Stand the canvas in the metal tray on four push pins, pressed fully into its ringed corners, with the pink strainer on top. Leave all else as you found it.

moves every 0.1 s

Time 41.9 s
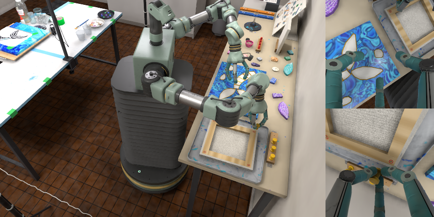C547 R617750451514594470558516580010t500485646i510505646m488506646e562687416 L600725512515588456463464415070t500543647i537478647m463478647e586674608

hold
R498499499
hold
hold
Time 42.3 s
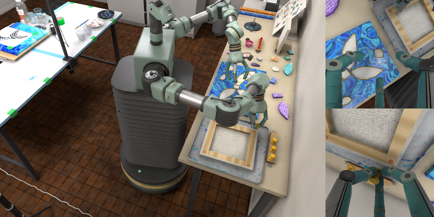C547 R617750451514594470558516580010t500485646i510505646m488506646e562687416 L599725512515588456463464415070t500543647i537478647m463478647e586674608

hold
R499511508496500495500
R499522514493500491500
R498526514493500491500
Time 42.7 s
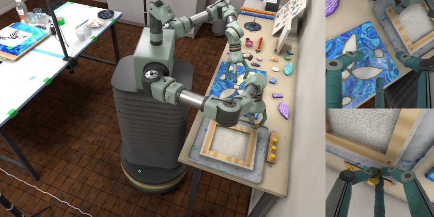C547 R617752452517593468558517580010t500485646i510505646m488506646e563689418 L600725512515588456463464415070t500543647i537478647m463478647e586674608

R499521509496500494500
R499512504
hold
hold
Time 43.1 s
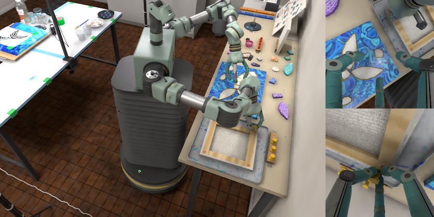C547 R617759455523590464559517579010t500485646i510505646m488506646e565693419 L600725512515588456463464415070t500543647i537478647m463478647e586674608

hold
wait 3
R499499499
R499499499500500499500
hold
